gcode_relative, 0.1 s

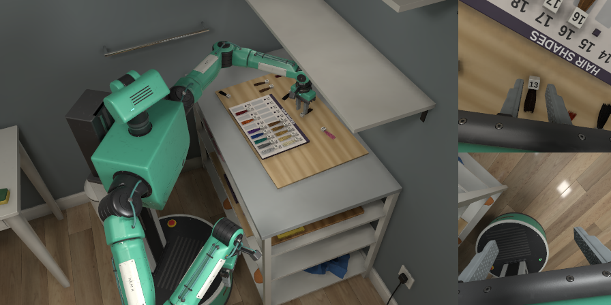R 425 -253 104, 1 -1 -100, -1 -100 1, 110. L 510 618 55, 1 -1 -100, -85 53 -1, 32. Base. Camera 689 -875 1389, -24 64 -73, 96 28 -7

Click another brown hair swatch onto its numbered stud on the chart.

T2 G91 G1 X1.1 Y0.3 Z0.0 A0.0 B0.0 C0.3 S32.3
